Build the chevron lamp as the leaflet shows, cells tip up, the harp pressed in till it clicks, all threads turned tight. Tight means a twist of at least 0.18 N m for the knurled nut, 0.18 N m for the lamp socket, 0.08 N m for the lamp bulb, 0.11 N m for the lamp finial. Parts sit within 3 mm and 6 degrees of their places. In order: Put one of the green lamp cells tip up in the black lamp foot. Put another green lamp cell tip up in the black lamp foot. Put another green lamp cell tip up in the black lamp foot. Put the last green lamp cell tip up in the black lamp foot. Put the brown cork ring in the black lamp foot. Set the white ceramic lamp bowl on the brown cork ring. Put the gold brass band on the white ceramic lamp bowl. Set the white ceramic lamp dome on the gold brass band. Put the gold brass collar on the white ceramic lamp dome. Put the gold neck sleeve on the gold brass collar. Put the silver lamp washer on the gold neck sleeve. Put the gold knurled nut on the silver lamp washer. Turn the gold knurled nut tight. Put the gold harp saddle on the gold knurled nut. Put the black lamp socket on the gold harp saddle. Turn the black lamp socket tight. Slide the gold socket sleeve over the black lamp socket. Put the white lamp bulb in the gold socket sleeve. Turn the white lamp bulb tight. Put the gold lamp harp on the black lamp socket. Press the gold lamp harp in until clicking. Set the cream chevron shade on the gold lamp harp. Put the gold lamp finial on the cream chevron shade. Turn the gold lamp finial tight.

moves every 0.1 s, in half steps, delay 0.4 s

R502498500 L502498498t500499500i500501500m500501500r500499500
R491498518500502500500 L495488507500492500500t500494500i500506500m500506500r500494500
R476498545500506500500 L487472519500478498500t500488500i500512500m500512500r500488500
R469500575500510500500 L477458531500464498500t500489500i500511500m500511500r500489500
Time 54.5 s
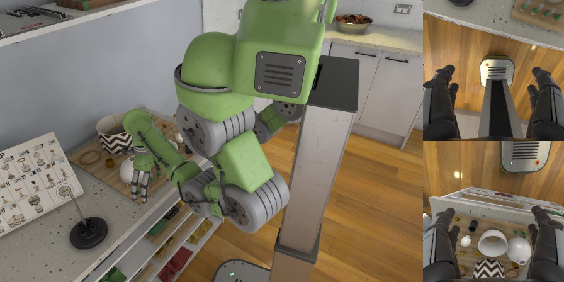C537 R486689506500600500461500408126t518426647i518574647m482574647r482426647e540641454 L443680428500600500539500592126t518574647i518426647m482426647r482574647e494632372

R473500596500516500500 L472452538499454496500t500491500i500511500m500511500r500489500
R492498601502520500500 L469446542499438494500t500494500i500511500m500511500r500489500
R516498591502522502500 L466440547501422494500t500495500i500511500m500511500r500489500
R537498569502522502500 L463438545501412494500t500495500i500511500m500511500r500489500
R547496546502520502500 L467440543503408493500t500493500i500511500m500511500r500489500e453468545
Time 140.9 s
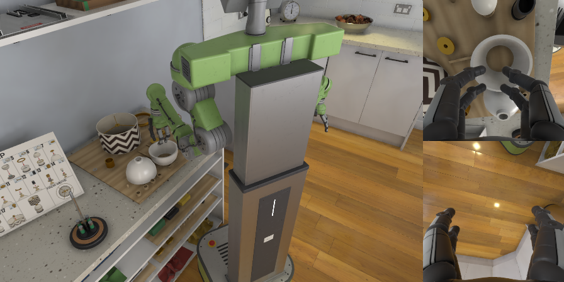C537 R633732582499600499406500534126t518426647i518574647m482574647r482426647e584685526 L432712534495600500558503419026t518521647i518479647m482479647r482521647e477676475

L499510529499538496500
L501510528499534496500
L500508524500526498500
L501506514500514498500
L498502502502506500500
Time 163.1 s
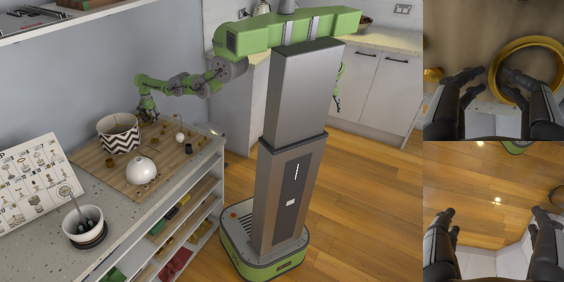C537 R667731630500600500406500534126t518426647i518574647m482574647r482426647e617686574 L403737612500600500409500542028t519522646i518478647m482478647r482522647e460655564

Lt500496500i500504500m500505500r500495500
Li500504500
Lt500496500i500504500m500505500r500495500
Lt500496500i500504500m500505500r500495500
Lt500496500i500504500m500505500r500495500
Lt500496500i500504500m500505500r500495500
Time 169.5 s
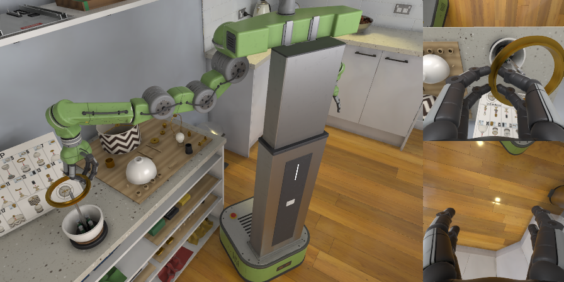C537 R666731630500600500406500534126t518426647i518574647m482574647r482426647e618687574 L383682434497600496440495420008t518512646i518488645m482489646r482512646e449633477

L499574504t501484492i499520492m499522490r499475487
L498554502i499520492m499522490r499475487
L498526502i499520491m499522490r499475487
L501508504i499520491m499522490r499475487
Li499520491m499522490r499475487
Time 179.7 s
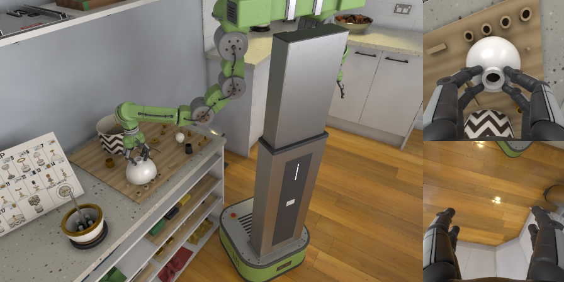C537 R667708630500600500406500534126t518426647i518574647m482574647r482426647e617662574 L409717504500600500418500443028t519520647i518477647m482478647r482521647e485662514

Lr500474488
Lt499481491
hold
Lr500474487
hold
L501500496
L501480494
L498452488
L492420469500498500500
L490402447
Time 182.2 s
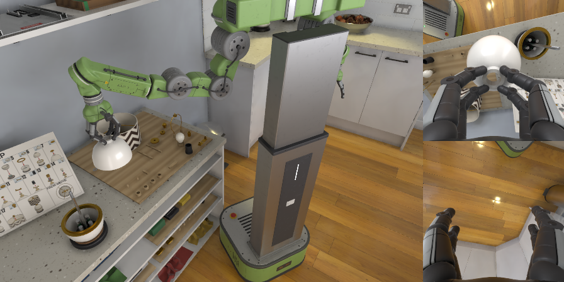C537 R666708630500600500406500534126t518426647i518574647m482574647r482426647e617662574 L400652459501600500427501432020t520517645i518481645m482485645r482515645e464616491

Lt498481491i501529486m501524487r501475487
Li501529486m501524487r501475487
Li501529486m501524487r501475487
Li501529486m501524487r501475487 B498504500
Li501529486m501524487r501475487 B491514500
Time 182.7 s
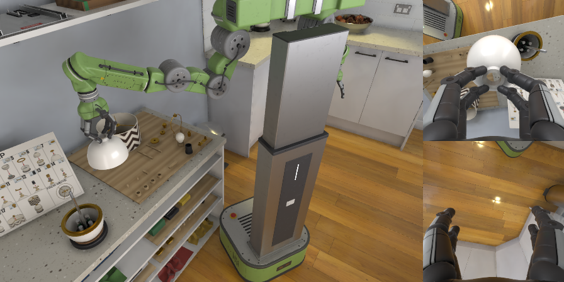C537 R666708630500600500406500534126t518426647i518574647m482574647r482426647e617662574 L399649457500600500427500432020t519517645i518481645m482485645r482515645e464610491

Li501529486m502524487r502475487 B483527500
Li502529486m502524487r502475487 B478536500
Li502529486m502524487r502475487 B478537500
Li502529486m502524487r502475487 B483529500
Li502529486m502524487r502475487 B492515500
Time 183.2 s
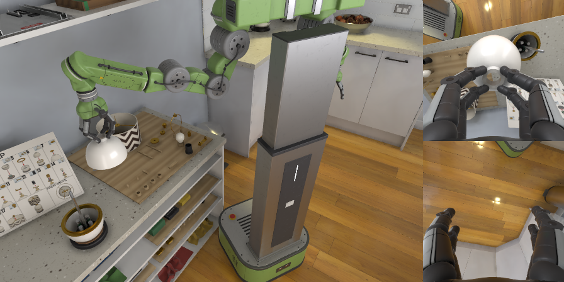C537 R664709626499600499406500534126t518426647i518574647m482574647r482426647e614662569 L397647453500600499427499432020t519517645i518481645m482485645r482515645e460610486

Li502529486m502524487r502475487
Li502529486m502524487r502475487
Li502529486m502524487r502475487
Li502529486m502524487r502475487
Li502529486m502524487r502475487
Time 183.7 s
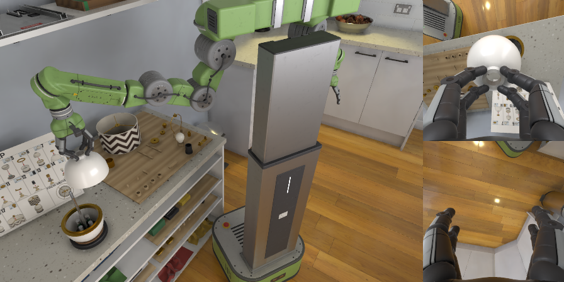C537 R654706611500600501406500534126t518426647i518574647m482574647r482426647e606662558 L386650437501600501427501432020t519517645i518481645m482485645r482515645e453610474

Li502529486m502524487r502475487
Li502529486m502524487r502475487
Li502529486m502524487r502475487
Li502529486m502524487r502475487
Li502529486m502524487r502476487
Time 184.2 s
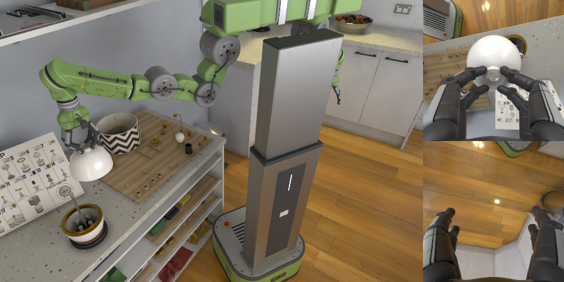C537 R655707614500600500406500534126t518426647i518574647m482574647r482426647e606662558 L388649440500600500427500432020t519517645i518481645m482485645r482515645e453610475

R502502502 L499496496500506500500i502529486m502524487r502476487
L484502477500522500500i502529486m502524487r502476487
L471504463500536500500i502529486m502524487r502476487
L469504461500544502500i502529486m502524487r502476487
L471506463500548502500i502529486m502524488r502476488e473494476
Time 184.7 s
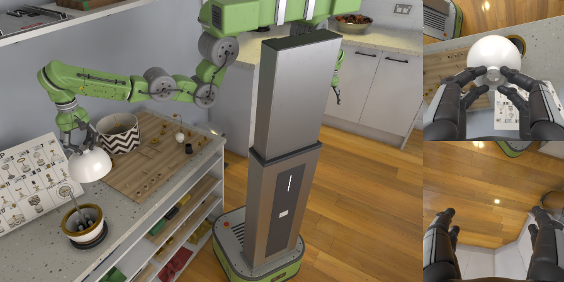C537 R656708614500600499406500534126t518426647i518574647m482574647r482426647e606662558 L388649440500600500426500433020t519517645i518481645m482485645r482515645e452610474

Re500502500 L476506466498548502500i502529486m502524488r502476488e473500476
L475506464498540502500i502529486m502524488r502476488e471492475
L468504457498526502500i502529486m502524487r502476487
L471522461498512502500i502529486m502524487r502476487
L481550475i502529486m502524488r502476488
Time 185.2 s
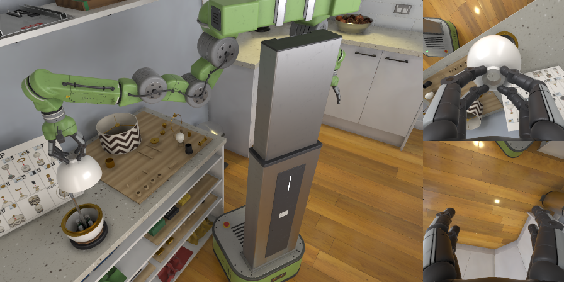C537 R655708613500600500406500534126t518426647i518574647m482574647r482426647e606662558 L380652430501600500406501466020t519517645i518481645m482485645r482515645e445608468

L494580491i502529486m502524488r502476488
L500590498i502529486m502524488r502476488
L502592502i502529486m502524488r502476488
L502590502i502529486m502524488r502476488
L502582502i502529486m502524488r502476488
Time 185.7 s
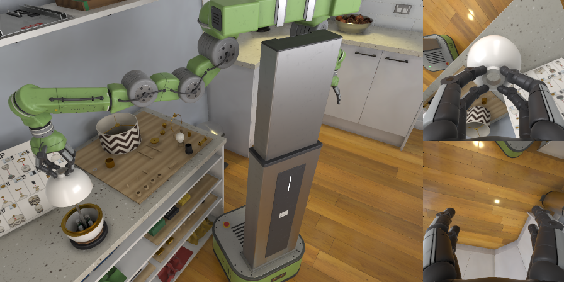C537 R655707613500600500406500534126t518426647i518574647m482574647r482426647e606662558 L374663423500600500403500477020t519517645i518481645m482485645r482515645e439610463

L502564502i502529486m502524488r502476488
L502540502i502529486m502524488r502476488
L502516502i502529486m502524488r502476488
Li502529486m502524488r502476488
Li502529486m502524488r502476488
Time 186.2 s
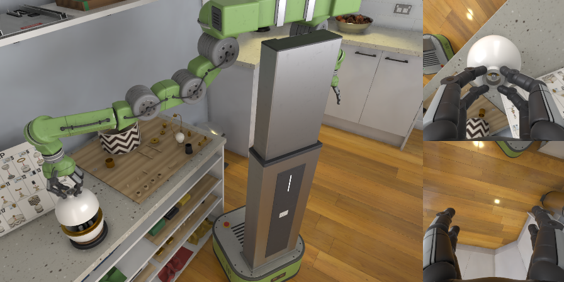C537 R655708614500600500406500534126t518426647i518574647m482574647r482426647e606662558 L374685423500600500403500477020t519517645i518481645m482485645r482515645e440622463

Li502529486m502524488r502476488
Li502529486m502524488r502476488
L502498500i502529486m502524488r502476488
L501508496504500499500i502529486m502524488r502476488
L501520494508500497500i502529486m502524488r502476488
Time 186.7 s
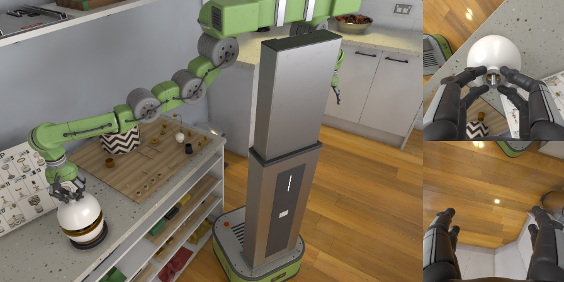C537 R655708614500600500406500534126t518426647i518574647m482574647r482426647e606662558 L374688423500600500403500477020t519517645i518481645m482485645r482515645e440623463

L501520494i502529486m502524488r502476488
L502514498i502529486m502524488r502476488
L502510502i502529486m502524488r502476488
L502510502t499485494i502524490m502520491r502480491
Lt499494498i501510497m501508497r501492497
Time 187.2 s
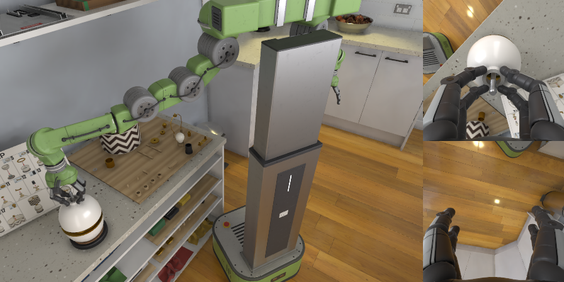C537 R655708614500600500406500534126t518426647i518574647m482574647r482426647e606662558 L373692422501600503403502477020t519517645i518481645m482485645r482515645e438620461

L504498501t500501500i500499500m500499500r500501500
Lt500501500i500499500
Lt500501500i500499500m500498500r500502500
Lt500501500i500498500m500498500r500502500
Lt500505500i500495500m500494500r500506500
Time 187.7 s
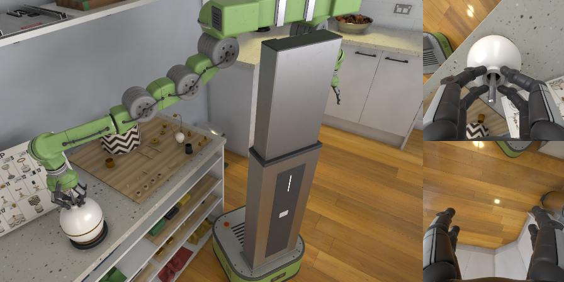C537 R655708614500600500406500534126t518426647i518574647m482574647r482426647e606662558 L373695422501600503403502477023t519519646i518480646m482484646r482516645e437620460

Lt499510500i500490500m500487500r500513500
Lt499510500i500492500r500513500
Lt499505501i500496501m500493501r500507501
hold
hold
L502472500
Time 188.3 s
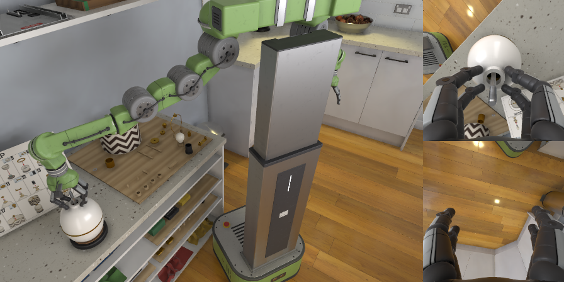C537 R655708614500600500406500534126t518426647i518574647m482574647r482426647e606662558 L373695422501600503403502477042t519529646i518471646m482472646r482528646e438621460

L502444500
L502428500
L503430506
L499444518500502500500
L497464537502504500500
L502486555502506498500
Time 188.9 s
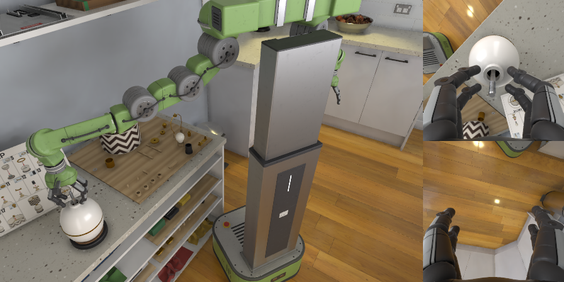C537 R655708614500600500406500534126t518426647i518574647m482574647r482426647e606662558 L373687422501600503403501477044t518530647i518470647m482470647r482530647e438619461

L508502570500510498500t500502500i500498500m500498500r500502500
L521518594500514500500
L531526616500518500500
L541534627500524500500e554558574
L541538629500526498500e555550571
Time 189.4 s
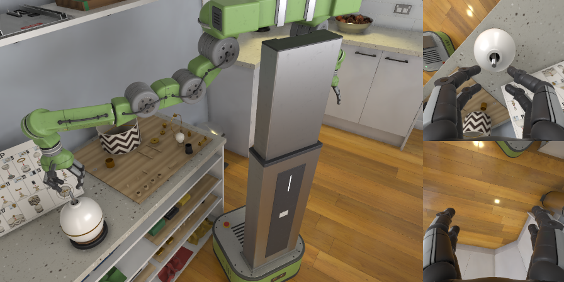C537 R655708614500600500406500534126t518426647i518574647m482574647r482426647e606662558 L373678430501600503402502480044t518530647i518470647m482470647r482530647e440621467

Re500496500 L541542629500528498500e555544567
L543544626502528498500
L543544624502530500500
L543546624502532500500
L543548624500532500500
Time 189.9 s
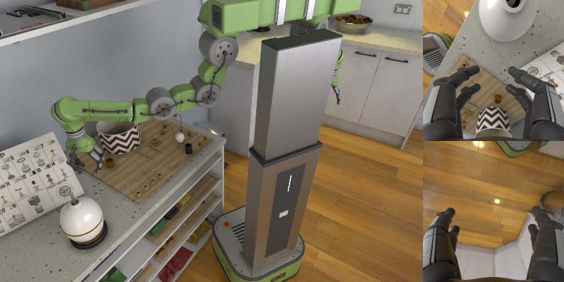C537 R655708614500600500406500534126t518426647i518574647m482574647r482426647e606661558 L381686461501600501400501499047t518532647i518469647m482468647r482532647e454636486

L542550622500532500500
L542550622502532500500
L544550622502532500500
L544552618502530500500
L545550614502528500500
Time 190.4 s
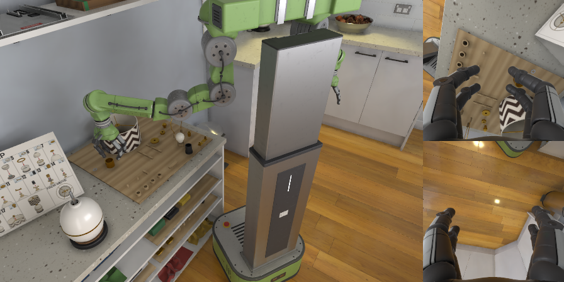C537 R655708614500600500406500534126t518426647i518574647m482574647r482426647e606661558 L392698494500600500404500527047t518532647i518469647m482468647r482532647e469646500

L544544600500524500500
L543536584500520502500
L538526564502514502500
L536522552502512500500
L537524558502512500500
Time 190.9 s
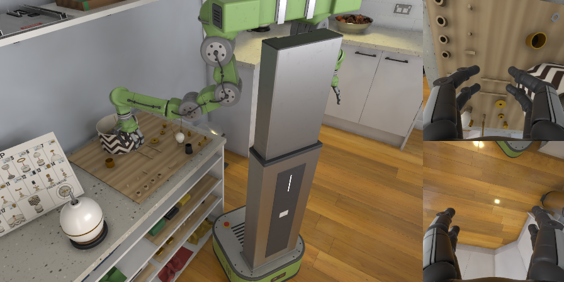C537 R655708614500600500406500534126t518426647i518574647m482574647r482426647e606661558 L403711525501600500415501552048t518532647i518469647m482468647r482532647e478653508

L539530568502514500500
L532530563502512500500
L520526555502510502500
L511530561502508502500
L505536570502508500500
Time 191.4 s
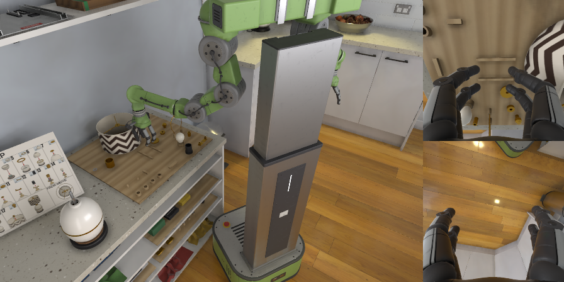C537 R655708614500600500406500534126t518426647i518574647m482574647r482426647e606661558 L413718543500600499422501563048t518532647i518469647m482468647r482532647e483656511

L499530563500508500500
L496522547
L498512525502502502500
hold
L502498498
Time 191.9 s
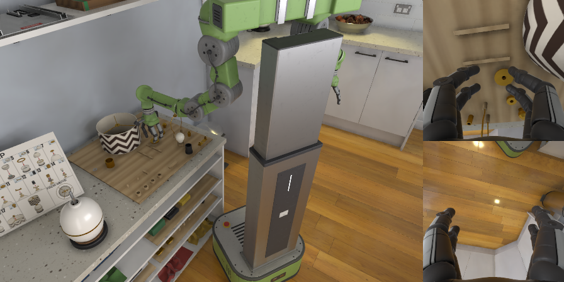C537 R655708614500600500406500534126t518426647i518574647m482574647r482426647e606661558 L417727561500600499428501570048t518532647i518469647m482468647r482532647e480658518

hold
L500500498
L496508499
L493516497
L495522497
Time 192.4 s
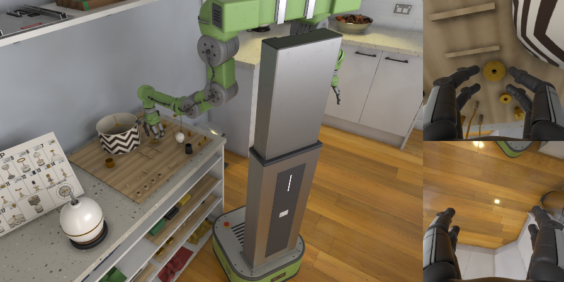C537 R655708614500600500406500534126t518426647i518574647m482574647r482426647e606661558 L417729565500600500429500571048t518532647i518469647m482468647r482532647e479658520

L500524498
L500524498
L500520498
L500510498
hold
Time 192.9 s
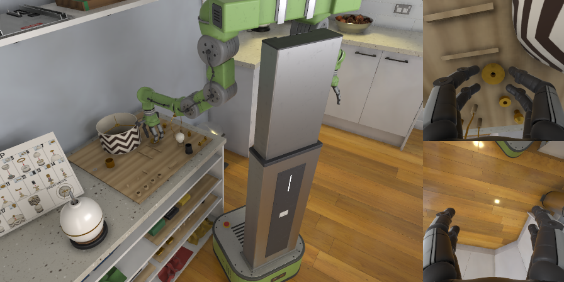C537 R655708614500600500406500534126t518426647i518574647m482574647r482426647e606661558 L416733565500600500429500571048t518532647i518469647m482468647r482532647e478658521

hold
Lt500497500i500504500m500503500r500497500
Lt500495500i500506500m500505500r500495500
Lt500495500m500505500r500495500
Lt500495500i500506500m500505500r500495500
Lt500495500m500505500r500495500
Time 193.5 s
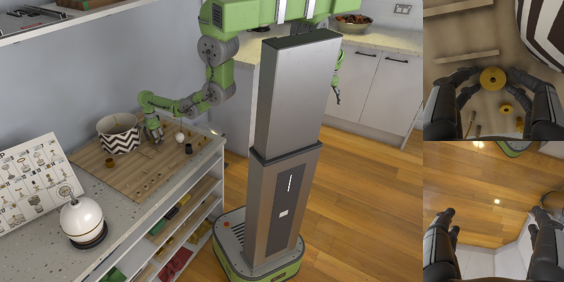C537 R655708614500600500406500534126t518426647i518574647m482574647r482426647e606661558 L416737565500600500429500571047t518532647i518469647m482468647r482532647e477659521

Lt500496499i500505499m500505499r500495499
Lt500492498i500513496m500512497r500488497
Lt500488495i500520492m500519493r500481493
Lt500492497i500514495m500513496r500485495
Lt500494498i500509497m500508497r500490497
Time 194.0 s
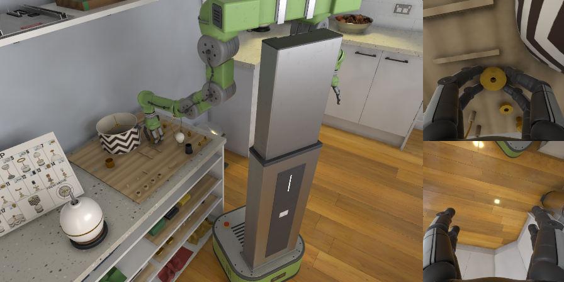C537 R655708614500600500406500534126t518426647i518574647m482574647r482426647e606661558 L416737565500600500429500571032t518524647i518476647m482476647r482525647e477659521

Lt500498499i500503499m500503499r500496499
hold
Li500504499
Lt499496499i500507498m500506498r500493498
Lt499495499i500509498m500508498r500491498
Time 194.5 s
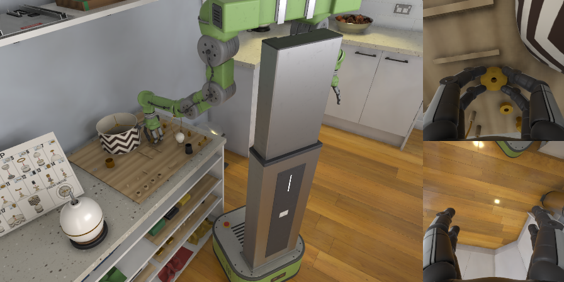C537 R655708614500600500406500534126t518426647i518574647m482574647r482426647e606661558 L416737565500600500429500571026t519521645i518480645m482479645r482522646e477659521

L500500498t499494499
L499500496i500507498
Lt500495499i500506498m500507498r500493498
Lt500498499i500504499m500505499r500495499
Lt500499499i500503499m500502499r500497499
Lt499500500i500502500m500501500r500498500
L499486496i500501500r500498499
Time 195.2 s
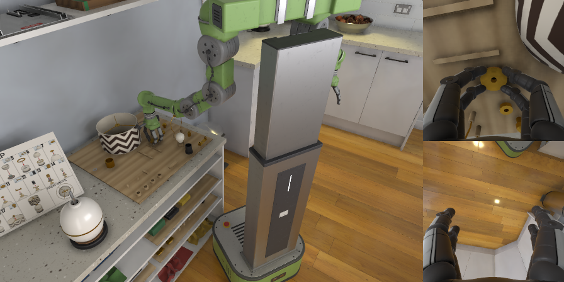C537 R655708614500600500406500534126t518426647i518574647m482574647r482426647e606661558 L416737565500600500429500571025t519521646i518480646m482479646r482521646e477659521

L501464494t499498499i500504499m500504499r500495498
L500448478500498500500t500497499i500505498
L501444447500494500500i500506498
L497450429500490498500t500495499i500508498m500507498r500492498
L492462432500490498500t500493498i500510497m500509497r500490497
